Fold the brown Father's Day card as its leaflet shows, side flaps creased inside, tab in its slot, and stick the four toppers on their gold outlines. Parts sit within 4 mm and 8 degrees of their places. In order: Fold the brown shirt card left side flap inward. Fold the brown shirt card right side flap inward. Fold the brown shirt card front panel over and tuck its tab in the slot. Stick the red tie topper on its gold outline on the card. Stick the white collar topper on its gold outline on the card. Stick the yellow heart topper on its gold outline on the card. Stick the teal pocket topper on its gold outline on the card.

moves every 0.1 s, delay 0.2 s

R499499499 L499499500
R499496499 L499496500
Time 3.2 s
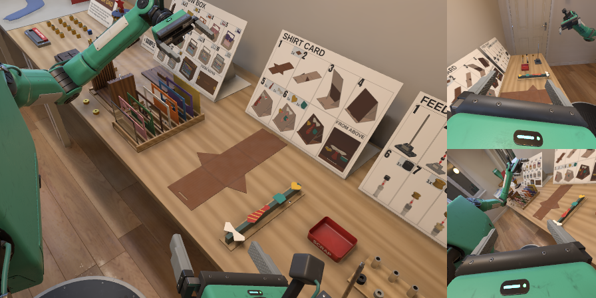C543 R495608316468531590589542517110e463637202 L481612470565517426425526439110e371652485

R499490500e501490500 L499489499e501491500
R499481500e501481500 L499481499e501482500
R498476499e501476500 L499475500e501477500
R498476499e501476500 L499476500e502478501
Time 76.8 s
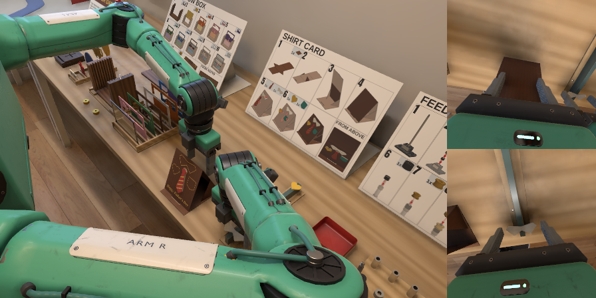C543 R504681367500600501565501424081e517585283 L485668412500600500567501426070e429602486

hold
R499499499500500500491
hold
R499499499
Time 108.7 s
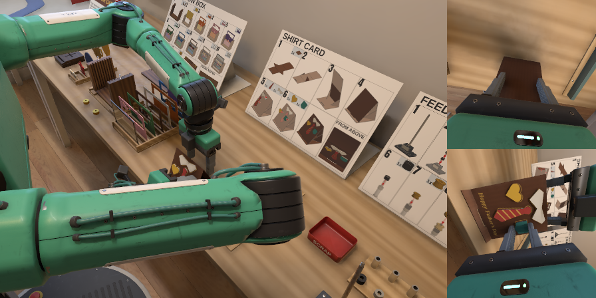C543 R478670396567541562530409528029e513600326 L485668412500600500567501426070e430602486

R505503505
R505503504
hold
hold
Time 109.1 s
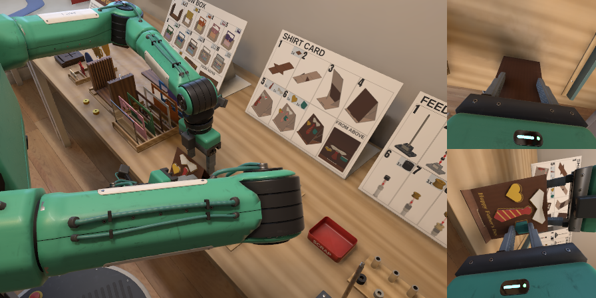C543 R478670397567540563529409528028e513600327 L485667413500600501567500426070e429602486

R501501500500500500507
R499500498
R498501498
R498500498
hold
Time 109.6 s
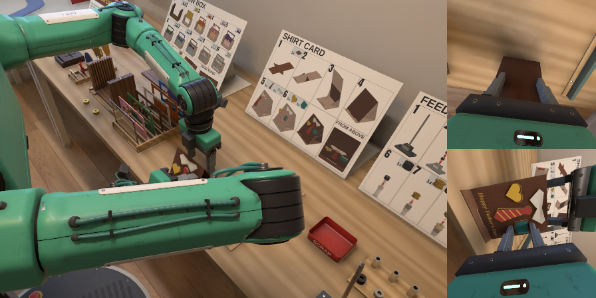C543 R478670397567540563529409528035e513600326 L485667413500600500567500426070e429602486

hold
hold
hold
R490493490 L504495504
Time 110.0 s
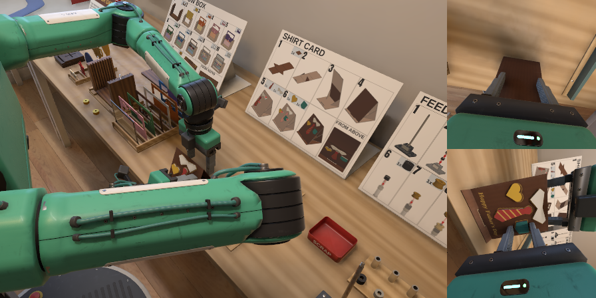C543 R478670396567541563530409528035e513600327 L485667413500600500567500426070e429602486

R479485479 L509489509
R476477470 L508478513
R480474469 L503470513
R488481479 L501463514
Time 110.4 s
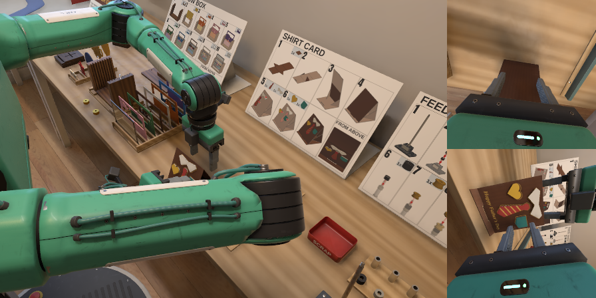C543 R473666390566541563530409528035e513601326 L487665415500600500567500426070e429601487

L499459515
L498457516
L498459515
L498473509
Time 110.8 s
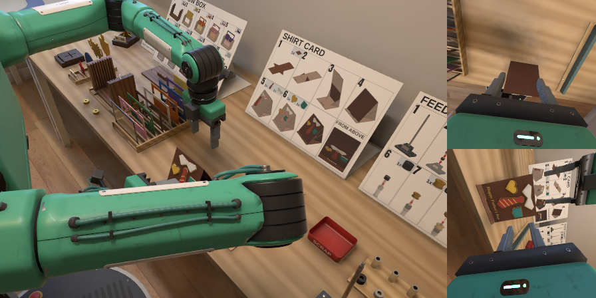C543 R469660383566541563530409528035e514600325 L488649421500600500567500426070e426594490

hold
hold
hold
hold
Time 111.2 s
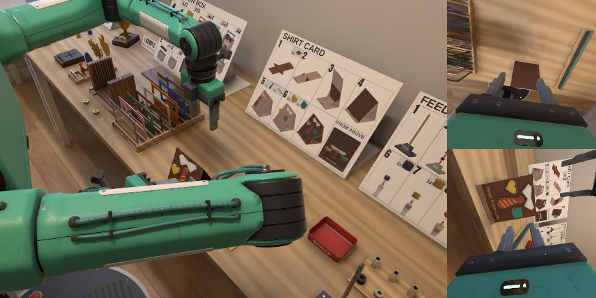C543 R469660384567541563530409528035e514600325 L487640425500600500567500426070e424588493

hold
hold
hold
hold
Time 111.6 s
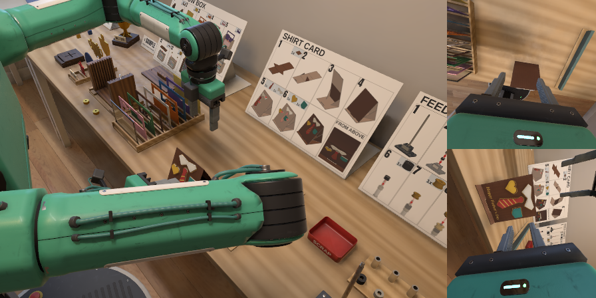C543 R469660384567541563530409528035e514600325 L487640425500600500567500426070e424588493

hold
hold
hold
hold
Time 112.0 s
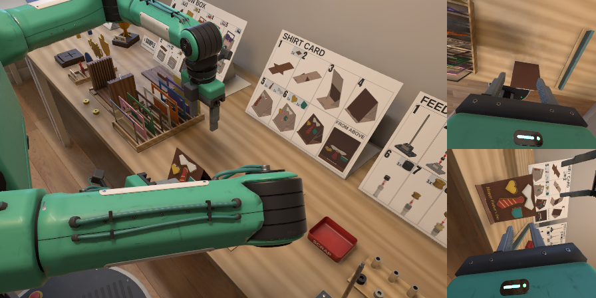C543 R469660384567541563530409528035e514600325 L487640425500600500567500426070e424588493

done
